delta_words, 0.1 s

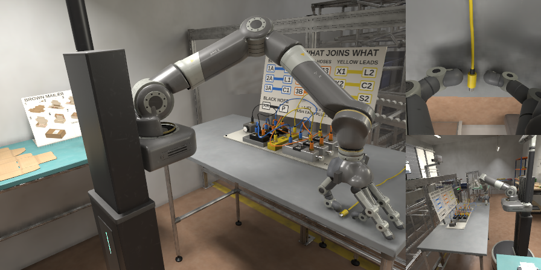R 368 518 718, 1 100 -1, 59 -1 -81, 30, tips 0 -27 157, 30 125 157, 0 26 160, -30 125 157. Base. Camera 521, -3 32 95, 100 8 0

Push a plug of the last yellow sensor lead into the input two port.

R right 0 tipaway 0 close 1t500502500i500500500m500498500r500500500 B500500500
